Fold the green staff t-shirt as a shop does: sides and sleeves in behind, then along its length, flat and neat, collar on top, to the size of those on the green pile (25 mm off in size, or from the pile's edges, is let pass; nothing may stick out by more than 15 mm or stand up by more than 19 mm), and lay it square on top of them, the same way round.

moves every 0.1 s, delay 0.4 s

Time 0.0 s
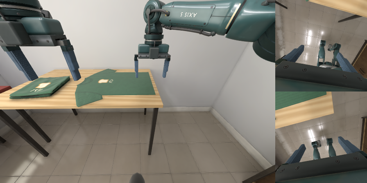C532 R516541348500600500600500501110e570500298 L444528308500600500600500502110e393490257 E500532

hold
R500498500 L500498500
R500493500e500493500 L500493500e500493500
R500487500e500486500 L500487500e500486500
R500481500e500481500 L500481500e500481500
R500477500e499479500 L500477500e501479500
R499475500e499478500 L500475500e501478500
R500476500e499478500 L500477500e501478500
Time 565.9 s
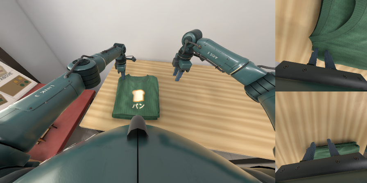C549 R560594358500600499500499400040e603554299 L478618384501600500500500400022e457551312 E500550

L500497500
L500495500
L500494500
L500492500
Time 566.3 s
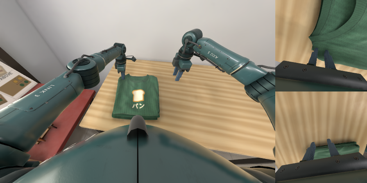C550 R560594358500600500500500400040e603554299 L478618384500600500500500400022e457551313 E500550

L500491500
L500489500
L500488500500500499503
L500487500
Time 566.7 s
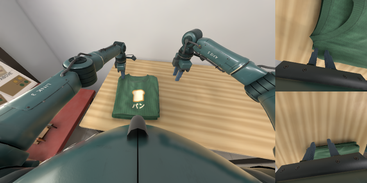C550 R560594358500600499500499400040e604554299 L478616384500600500500500400022e454549313 E500550

L501486500500500500507
L502484498
L504483495500500500508e488495502
L507483492
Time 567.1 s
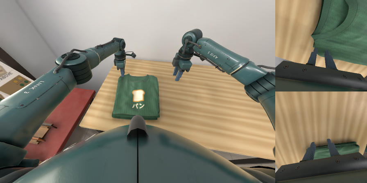C550 R560594358500600499500499400040e604554299 L478611384501600500500500400025e450547314 E500550

L508483490500500500507
L509483488
L511482487499500500505
L512483486
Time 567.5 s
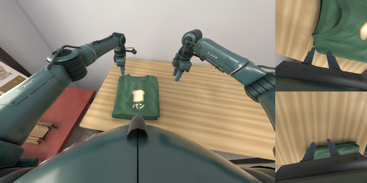C550 R560594358500600499500499400040e604554299 L480604382500600501500501400040e446545314 E500550

L511484486500500500505
L510485488500500499500
L510487489
L508490491
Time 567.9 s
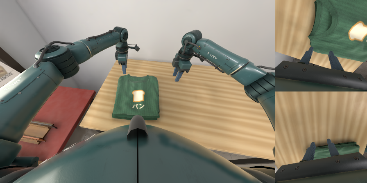C549 R560595358500600499500499400040e604554299 L484596377500600501500501400052e440541314 E500550

L506492493
L503495495
L501498498500500500503
hold
